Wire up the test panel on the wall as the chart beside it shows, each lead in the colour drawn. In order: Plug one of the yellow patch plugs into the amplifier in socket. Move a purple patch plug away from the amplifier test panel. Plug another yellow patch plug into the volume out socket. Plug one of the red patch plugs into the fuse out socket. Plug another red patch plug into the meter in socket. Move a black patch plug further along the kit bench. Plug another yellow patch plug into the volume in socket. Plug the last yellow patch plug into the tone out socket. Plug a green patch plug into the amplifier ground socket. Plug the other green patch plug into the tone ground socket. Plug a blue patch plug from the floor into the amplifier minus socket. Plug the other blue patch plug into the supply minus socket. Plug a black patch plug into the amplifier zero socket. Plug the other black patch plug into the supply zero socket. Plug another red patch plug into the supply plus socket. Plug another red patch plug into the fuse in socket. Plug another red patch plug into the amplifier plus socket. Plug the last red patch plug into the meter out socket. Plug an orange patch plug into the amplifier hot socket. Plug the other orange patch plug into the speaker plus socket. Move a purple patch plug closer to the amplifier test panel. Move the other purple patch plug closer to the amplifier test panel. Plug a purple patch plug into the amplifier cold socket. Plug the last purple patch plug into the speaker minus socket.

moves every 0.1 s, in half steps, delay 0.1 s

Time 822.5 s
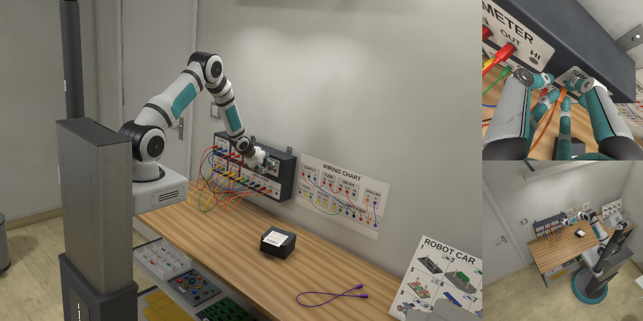C520 R544661680555562556555524420042t500464647i520494647m522530647r497514646l491491646e475541593

R503496501
R506496504
R508496503
hold
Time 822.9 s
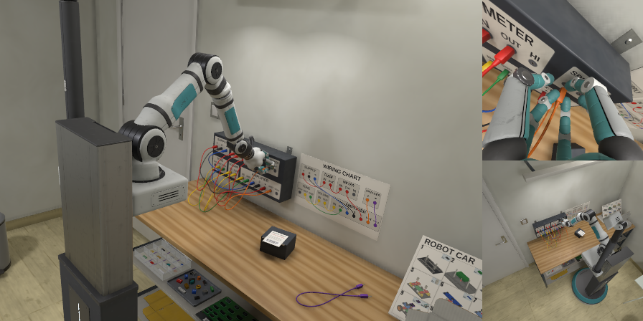C520 R545661681557559558555525420042t500464647i520494647m522530647r497514646l491492647e475542594

R504496500
hold
hold
Rt500510500m494492500r495506500l492498500
Rt500514500m492489500r494509500l490497500
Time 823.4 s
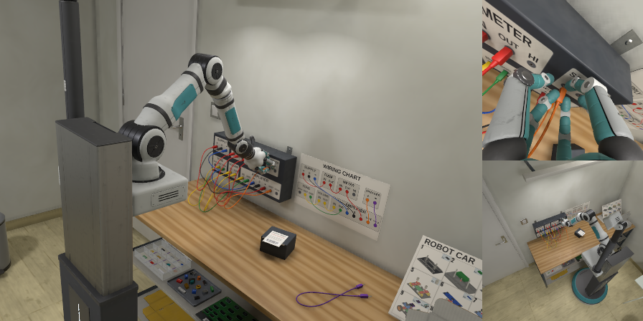C520 R545661681557559558555525420042t500464647i520494647m521530647r496514646l490492647e475542594

Rr494509500l490496500
Rr494509500l489496500
R499498496m498497499r499502500l496498500
Rr501498500l500501500
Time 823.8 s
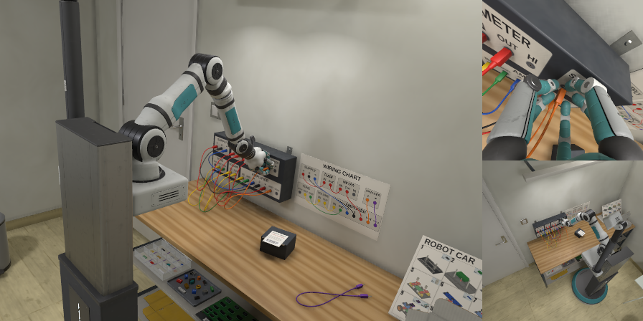C520 R545661681557558558555525420032t500477647i519494647m514519647r490524646l479488646e475542594

Rr500495501l502503501
Rr498496500l501504500
Rr497497500l500504500
Rr498498500
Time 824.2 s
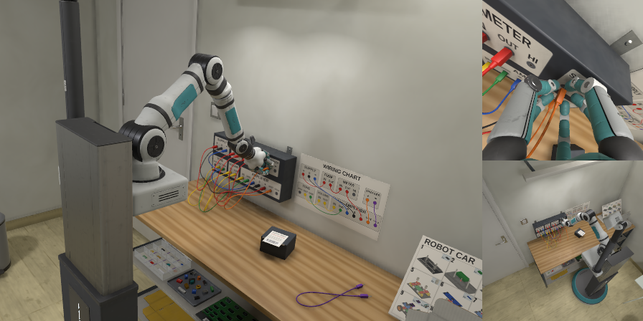C520 R545661681557558558555525420029t500478647i519494647m513519646r489520647l479491647e475542594

hold
hold
R497500493506500493500
R494504489512500487500
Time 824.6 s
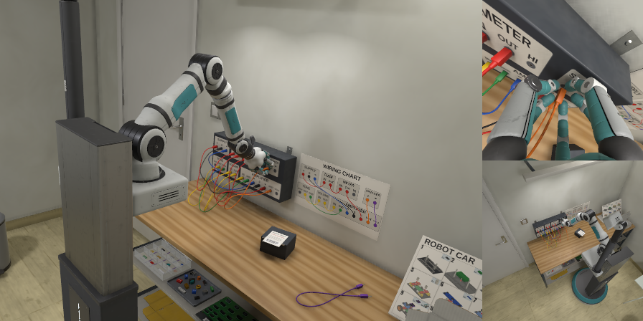C520 R545661681558556559556525421029t500478647i519494647m513518646r487519647l479492647e475543594

R493508492521500481500
R495510493525502476500
R496512491526502473500
R495510491527500475500
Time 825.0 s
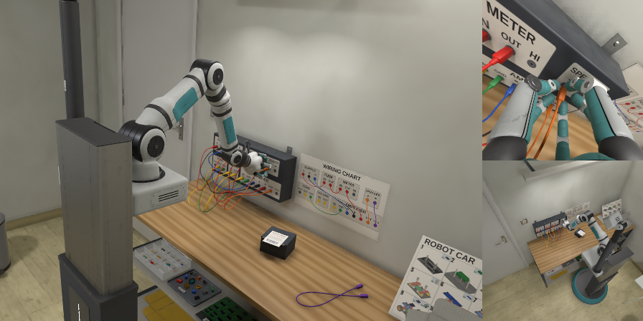C520 R544662680567535566559528425029t500478647i519494647m514518646r487518647l479492647e477550599

R495508493524500478500
R497504493517502483500
R498502494509500490500
R499500496505500496500
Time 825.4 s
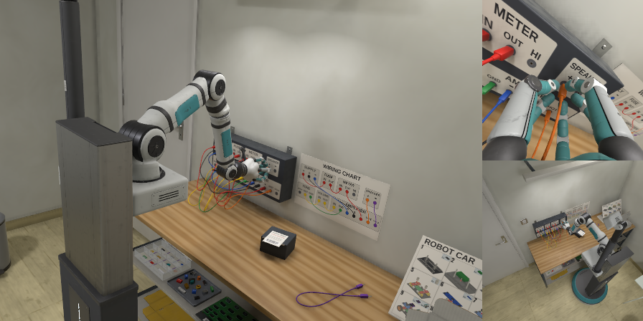C520 R544663679570518569563530429029t500478647i519494647m514518646r487518647l479492647e478558602

hold
hold
Rt500502500i498501500m499499500r501498500l501501500
Rt500505500i495502500m497496500r503495500l505502500
Rt500505500i495502500
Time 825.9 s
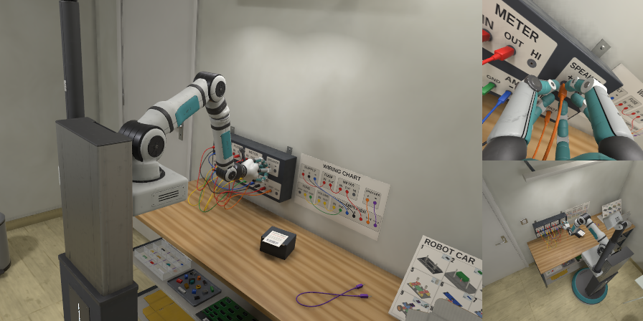C520 R544664679570517569563531429028t500479647i519494647m513518646r488518647l479493647e478559603

Rt500505500i494502500m497496500r503495500l505502500
Rt500505500i494502500m497496500r503495500l505502500
Rt500505500i494502500m497496500r503495500l505502500
Rt500505500i494502499m497496500r502497499l505502500
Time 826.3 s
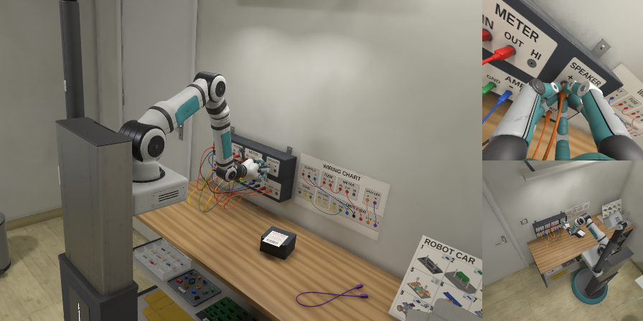C520 R544664679570517569563531429015t500485647i513496648m510513647r491512647l485495647e478559603

Rt500505500i499500499m497496500r501499499l501500499
Rt500500499m497496500
Rt500507496i488503493m495493495r507490494l511503494
Rt500518488i472509481m486480482r517477482l527509482
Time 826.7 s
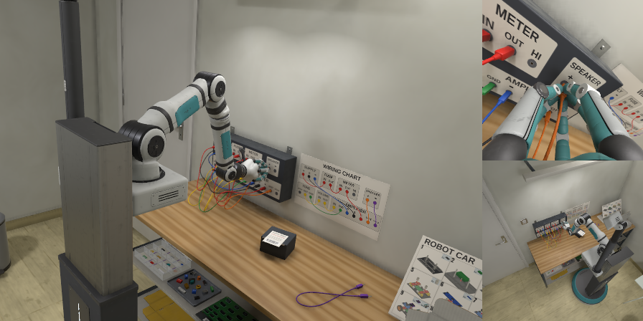C520 R543664679570517569563531429012t500487647i513496648m508511648r491513648l485495647e478559603

Rt500528480i461513466m479470468r523468468l538513468
Rt500530477i458513460m478468464r525467463l539512464
Rm479469465l538510465
Ri459512461r524468464l538509466
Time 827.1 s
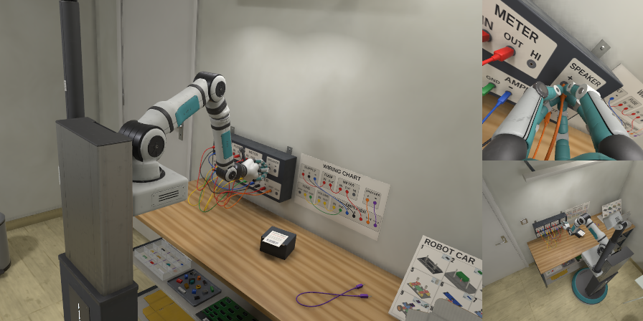C520 R544663679570517569563531429007t500489646i511497647m506510646r492510646l489498646e478559603

hold
hold
hold
R508498503
R514498510
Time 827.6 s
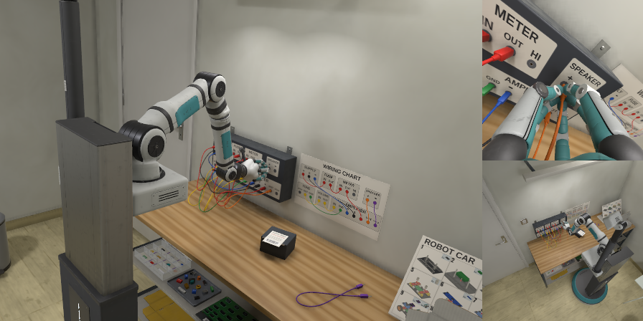C520 R544664680570517569563531429007t500489646i511497647m506509646r492509646l489498646e479559603

R518498514m480468466r525469465l538508467
R521498516
R519496516m479469466r525468464l538511465
R522496519
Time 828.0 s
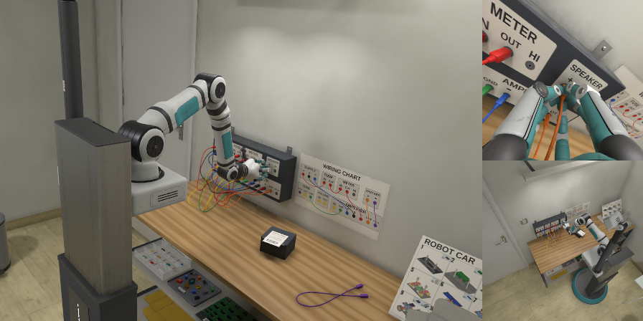C520 R545664681570517569563531429007t500489646i511497647m506510645r492509646l489498646e479560603

hold
hold
R517498511
R510498505
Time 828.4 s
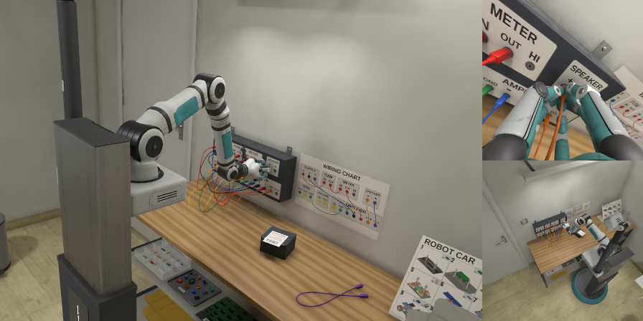C520 R545664681570517569563531429007t500490645i511498646m505510645r491509646l489498646e479560603

R504498499
R498498494
R497498493
hold
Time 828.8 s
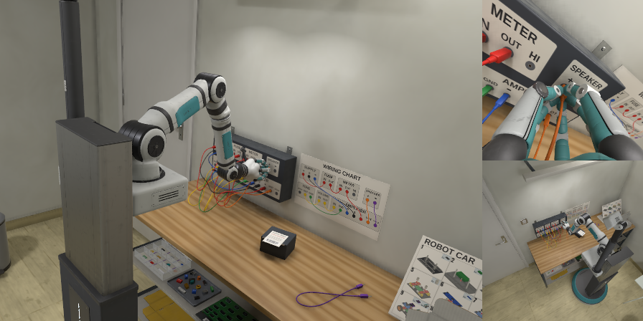C520 R545664681570516569563531429007t500490645i511498647m505510645r491509646l489498646e479560603

hold
R500498496t500515491i476507484m488482486r515482485l522506485
R501498497t500499500i499500500m500499500r500499500l501500500
Ri501500500m500501500r500501500l499500500
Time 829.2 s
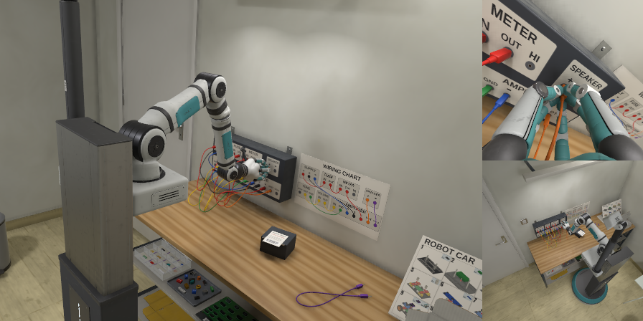C520 R545663681570517569563531429009t500489646i511498647m506511646r491510647l488498647e479559603

R499498496m500500499r500500499
R486498486t500500499i500500499m500500499r500500499l500500499
R471496468498500501500t500500499i500500499m500500499l500500499
R454486451495500504500t500496499i503499498m503503499r498503499l497499499
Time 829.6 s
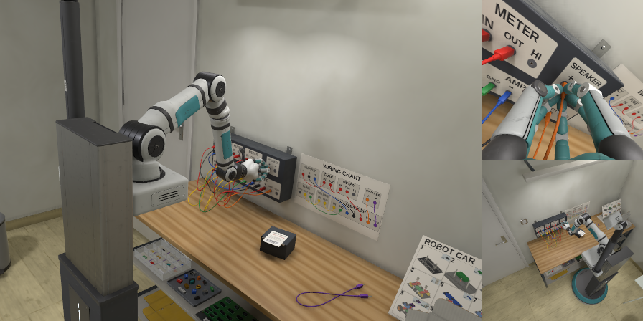C520 R542664677570518569563530429011t500487646i513497647m506512646r490511647l486497646e478557602

R445476444493500509500t500491500i508496499m506506500r496506499l493497500
R444466442488500513500t500488501i511495500m508509501r495509500l490496500
R450460446483500517500t500487501i512495501m509510501r493511500l488495501
R460464457484500515500i509497501m506507501
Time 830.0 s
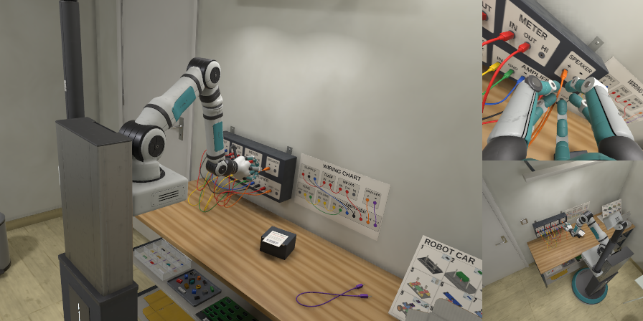C520 R530657665568531567560530426032t500475646i522493646m514520646r485519646l478493646e471541596

R472474470489500511500r497505500
R486488486
R498496494
hold
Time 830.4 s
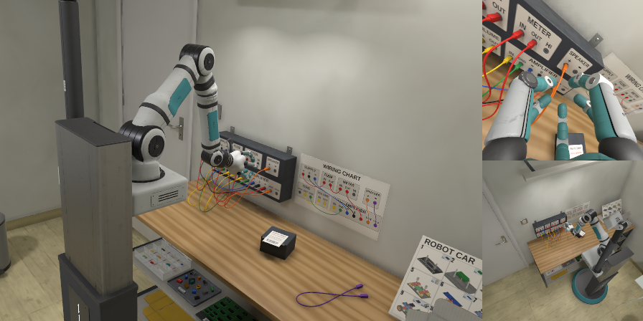C520 R526655662566537565559528424042t500471646i528491647m517523646r482524646l472491647e468535592

hold
hold
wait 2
R501496497
hold
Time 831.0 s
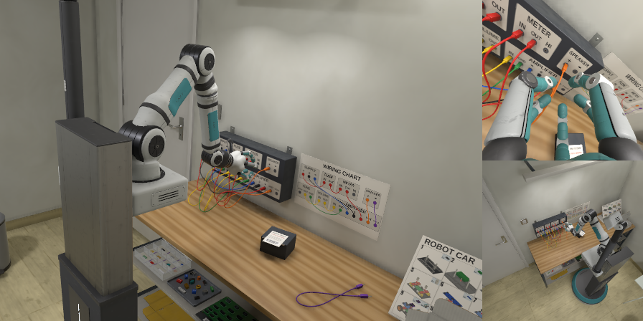C520 R526654662566537565559529424042t500471646i528491647m517523646r482524646l472491647e468535592

hold
hold
R499476496
R499456496
R500452496
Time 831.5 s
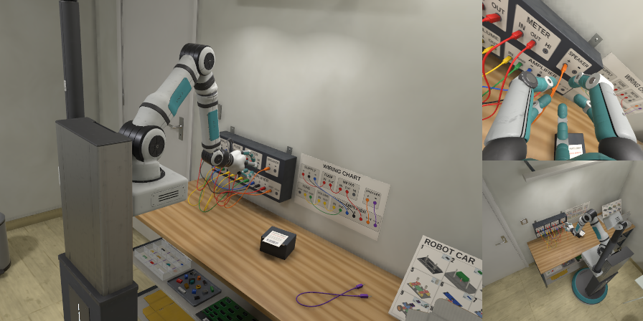C520 R526651662566537565559529424043t500471646i528491647m517523646r482524646l472491647e466531589

R501458497
R501474497
hold
hold
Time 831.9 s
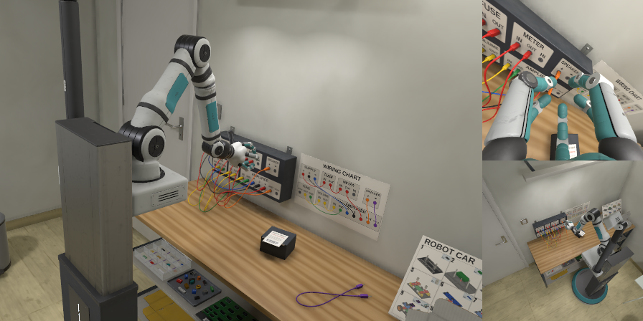C520 R526644661566537565559528424043t500471646i528491647m517523646r482524646l472491647e464528585

hold
B500499500
B500490500
B500475499
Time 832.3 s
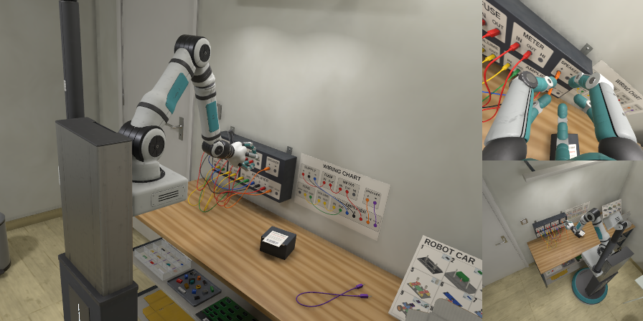C520 R526644661566537565559528424043t500471646i528491647m517523646r482524646l472491647e465528584

R505498492501500502500 B499463499
B499459498
B500466498
B500482499
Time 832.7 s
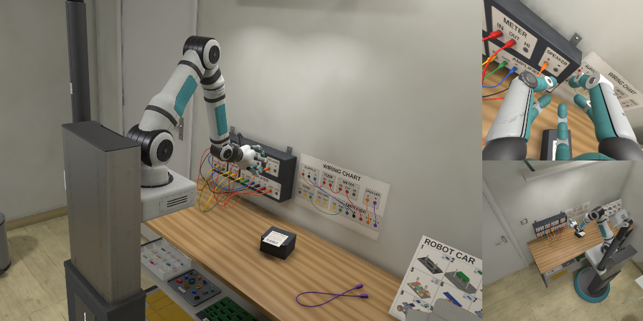C520 R539644648566537565558529424043t500471646i528491647m517523646r483524646l472491647e477527572

hold
hold
hold
hold
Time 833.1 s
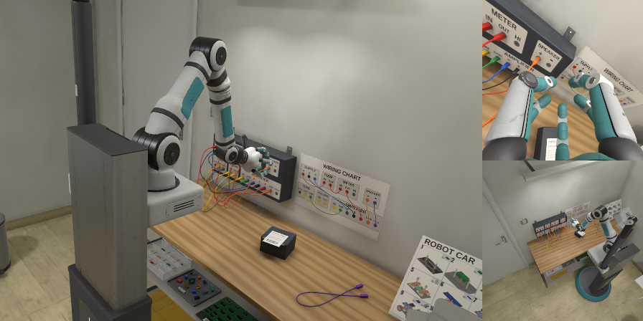C520 R539645648566537565559529424043t500471646i528491647m517523646r483524646l472491647e477528572

hold
R502496495
hold
hold
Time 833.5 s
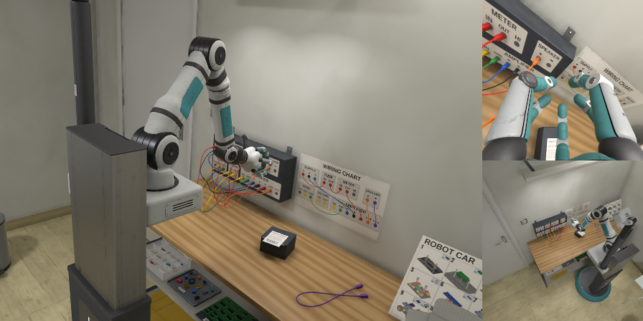C520 R540644647566537565558529424043t500471646i528491647m517523646r483524646l472491647e477527571

hold
R514504480499502503500
R531510458497506503500
R548516435494508507500
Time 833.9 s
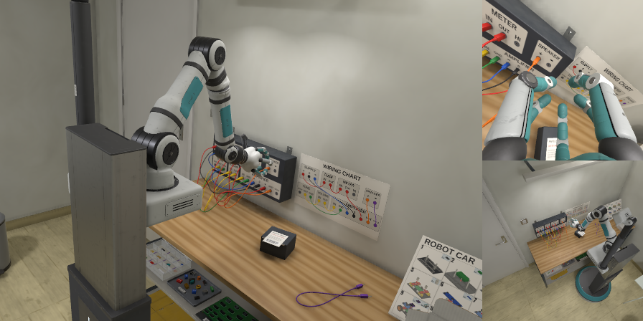C520 R542645645567539564557529423043t500471646i528491647m517523646r483524646l472491647e479527570

R559524420493510509500
R566530409492514512500
R570536403492516512500
R571538400492516512500
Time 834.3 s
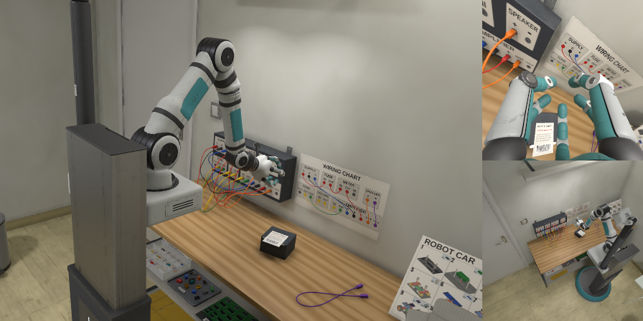C520 R555652627569547555548528417043t500471646i528491647m517523646r483524646l472491647e488528563

R571540400493516511500
R570542403493516511500
R568546404493516511500
R569548405495516510500
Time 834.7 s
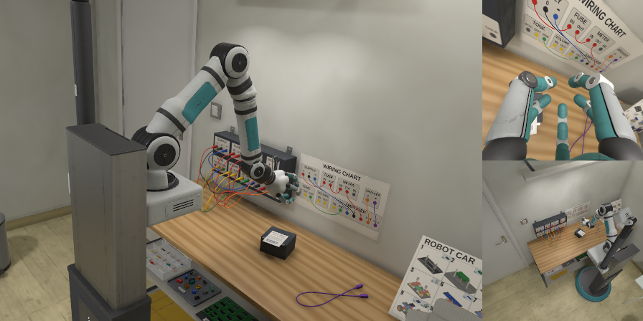C520 R572662606570556544535527410043t500471646i528491647m517523646r483524646l472491647e500532556

R569550405495516510500
R567552406495514510500
R567554406497514508500
R565556407497514508500
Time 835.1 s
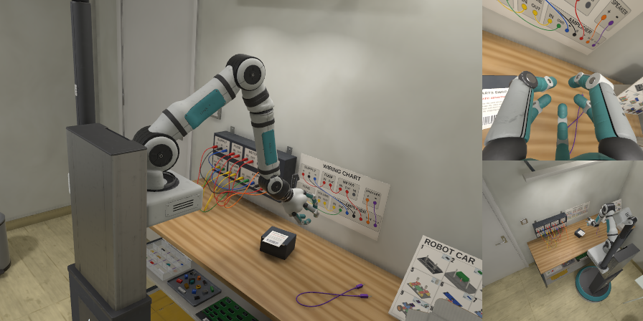C520 R587674585570563535523526406043t500471646i528491647m517523646r483524646l472491647e513540547

R563560408497514508500
R564560409496512506500
R565562411498512505500
R563564412497512503500
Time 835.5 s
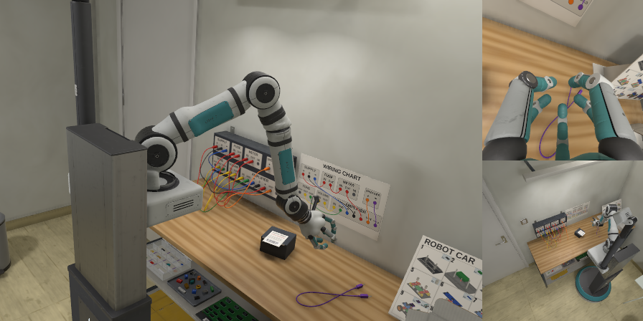C520 R603688564569567526512525404043t500471646i528491647m517523646r483524646l472491647e524553538

R560564415496510501500
R548560428496508501500
R536554443498506501500
R523540464498504501500
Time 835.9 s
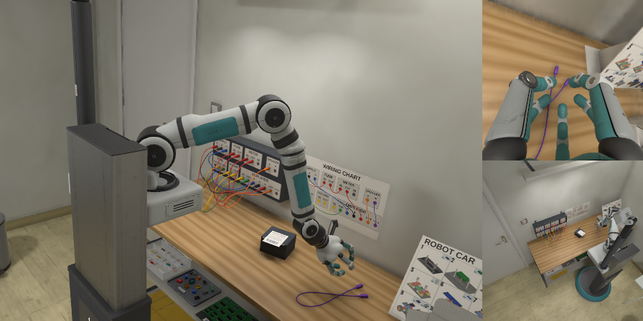C520 R615702547569569520505523403043t500471646i528491647m517523646r483524646l472491647e531567529

R512524481
R503510492500502500500
hold
R496498500
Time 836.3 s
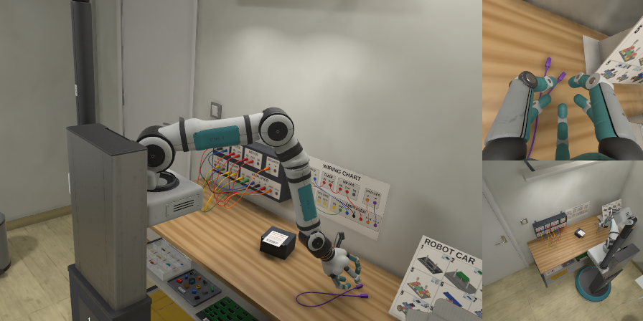C520 R618708543569570519503523403043t500471646i528491647m517523646r483524646l472491647e533571528

hold
hold
hold
R496498501
R495498504
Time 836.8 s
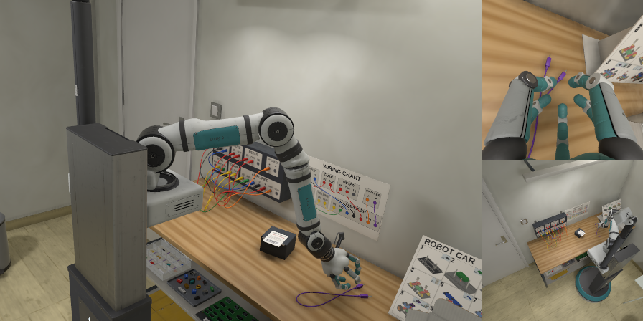C520 R618708543569570519503523403043t500471646i528491647m517523646r483524646l472491647e533571528

hold
hold
hold
R513508501500506500500
R532522505500512500500
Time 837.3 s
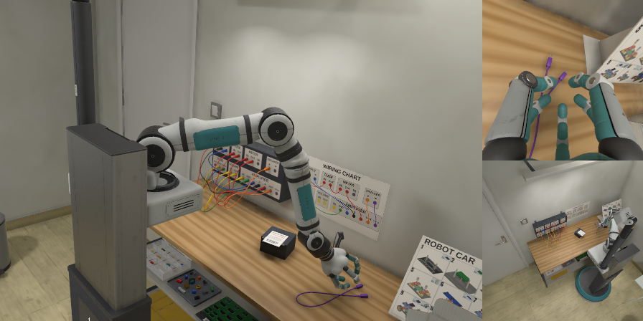C520 R618708543570570518503523403043t500471646i528491647m517523646r483524646l472491647e533572529

R548534509500518500500
R557538509499520498500
R555540509499520498500
R546538508500518500500
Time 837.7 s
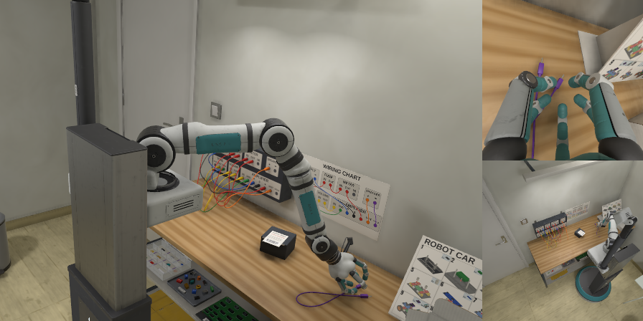C520 R630716545571569509490522403043t500471646i528491647m517523646r483524646l472491647e535586533

R530532506500512500500
R513526501
R504518499
R502512499
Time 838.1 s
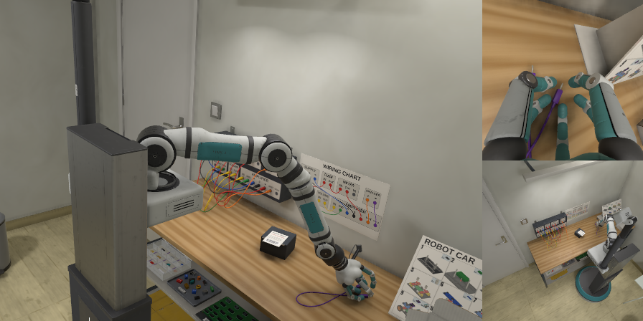C520 R636724546572570503483522404042t500471646i528491647m517523646r483524646l472491647e535596535

hold
hold
Rr498501502l497500501
Rr497501502l496500501
Rt500493501i507497500m505506501r506490501l510504501
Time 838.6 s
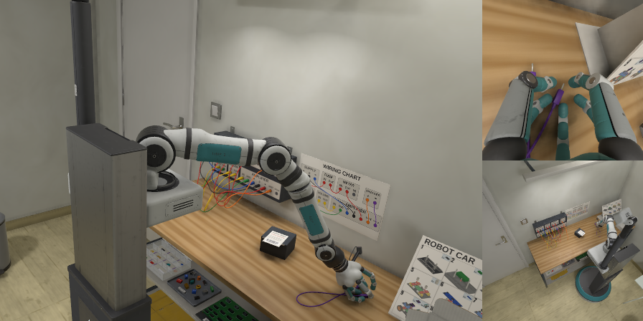C520 R636724546572570503483522404041t500471646i528491647m517523646r485523646l475491646e535596535

Rt500493500m505506500r505490500
Rr504489500
Rr504490500l506503500
Rr504489499l505504499
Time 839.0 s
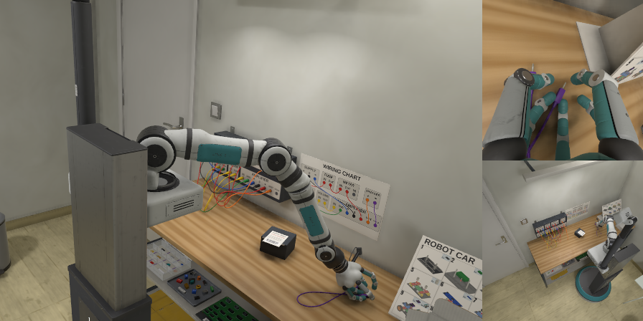C520 R636725546572570503483522404044t500464646i534489647m521529647r490515648l482492648e535597535

Rr503489499
R497498499r502488498
Rr502487497l504505498
Rr502485495
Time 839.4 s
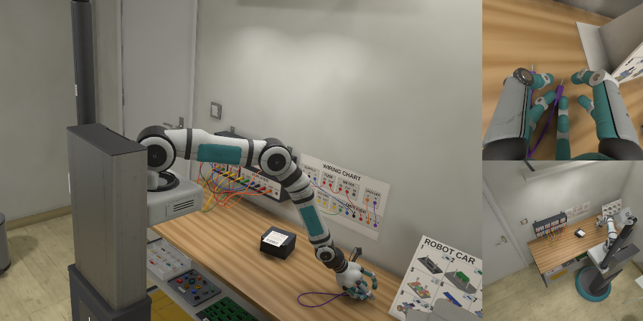C520 R636725546572570503483522404041t500464646i535488647m522529647r494511650l483490649e535597535

Rr501487496l504507498
hold
hold
hold
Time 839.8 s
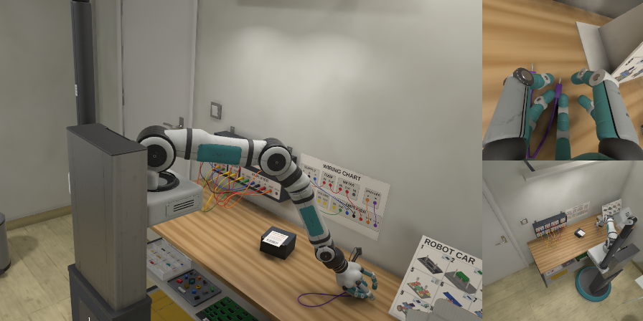C520 R636725546572570503483522404038t500464646i535488647m522529647r496507649l483488649e535597535

Rr502496496l517512492
Rl519512489
Rr500495497l517512490
Rr495491497l509509494
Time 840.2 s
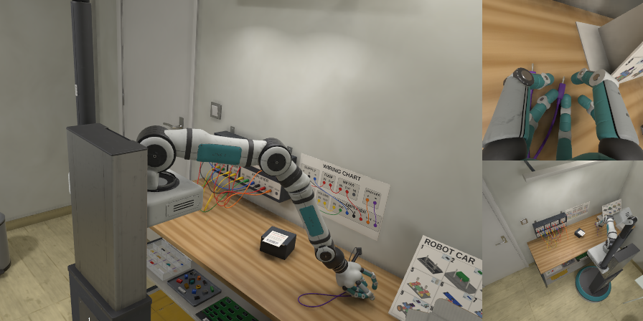C520 R636725546572570503483522404041t500464646i535488647m522529647r501512648l492491646e535597535

Rr496488496l502508497
Rr497487496l501508498
Rr499487495l501509498
hold
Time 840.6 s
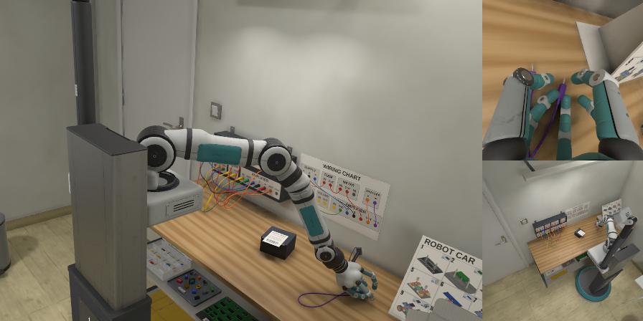C520 R636725546572570503483522404040t500464646i535488647m522529647r499511648l490490646e535597535

hold
R496478501
R493456505
R490436508
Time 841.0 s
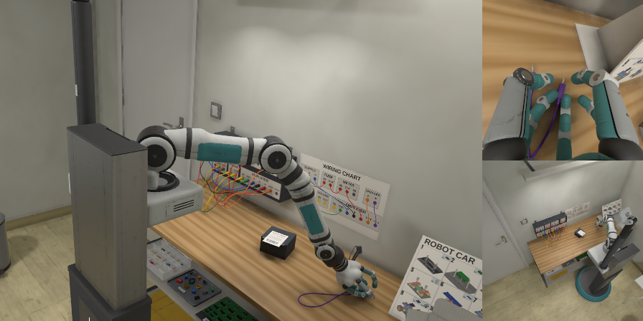C520 R636721547572569503483523404039t500464646i535488647m522529647r500510647l488490647e535592535

R488430509
R492438507
R493458505
R496478501
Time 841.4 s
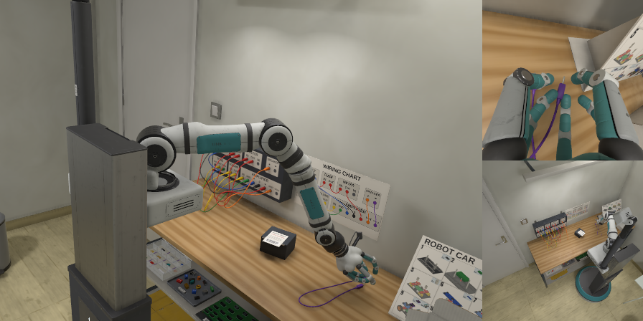C520 R634708548572569503483522404039t500464646i535488647m522529647r500510647l488490647e533580536

R498492501
hold
hold
R496486519499498498500
R496474540501496497500
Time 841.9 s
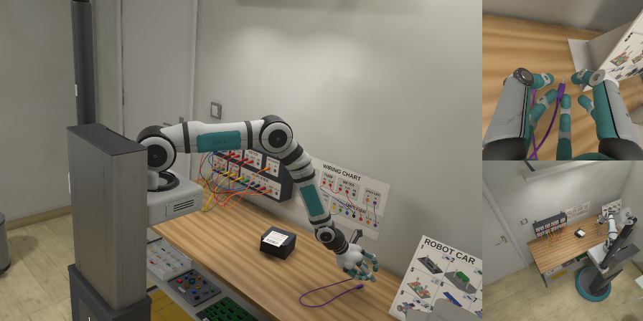C520 R634707550572569504484522404039t500464646i535488647m522529647r500510647l488490647e533578537

R496460563502494495500
R494450579502492495500
R490442593502488495500
R486438599502488493500
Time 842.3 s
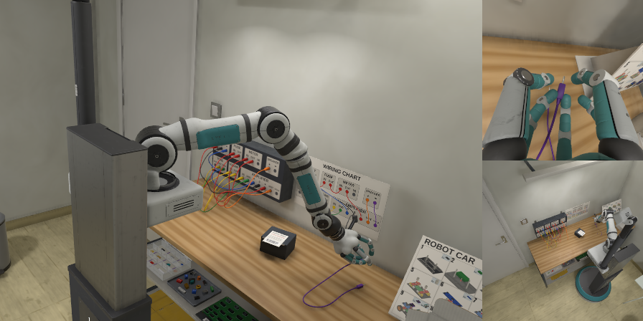C520 R633697567574567510491524403039t500464646i535488647m522529647r500510647l488490647e530571544

R480436600503488492500
R473436598504488494500
R463438595503488497500
R454440592503488497500
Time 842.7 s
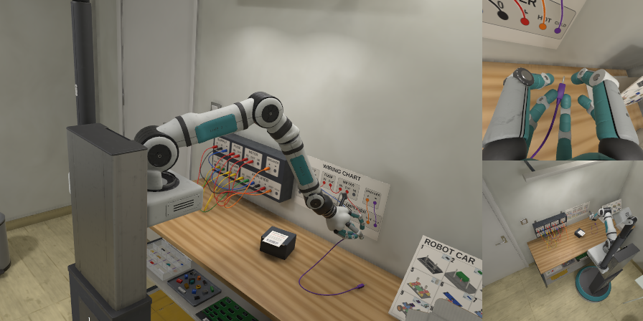C520 R627683589576563518500527404039t500464646i535488647m522529647r500510647l488490647e523562554

R441440587501488497500
R432442581502488499500
R426444575503488501500
R422446570500488500500
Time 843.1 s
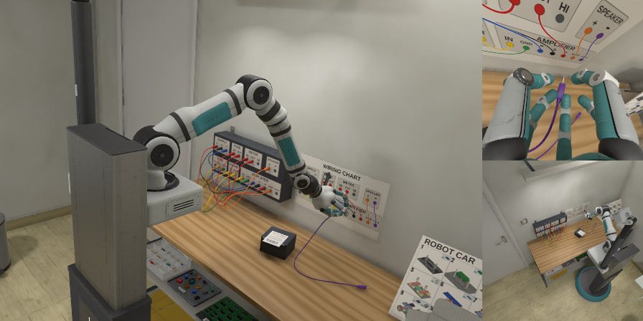C520 R612670608574562525509528404039t500464646i535488647m522529647r500510647l488490647e513550560

R417448570500488500500
R415452569502488499500
R414456567502486499500
R414466567501486502500
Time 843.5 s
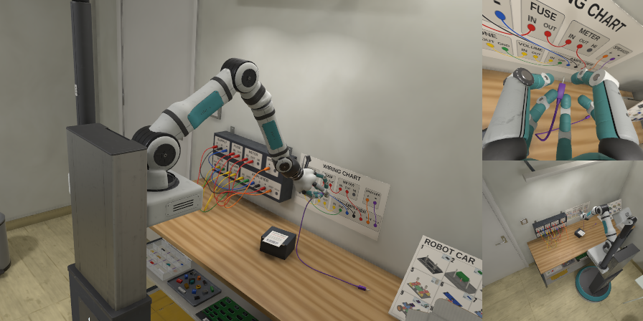C520 R593660624572561533519528406039t500464646i535488647m522529647r500510647l488490647e501539565

R411484566499486503500
R413504563499486503500
R417530557497488503500
R422552549494488507500
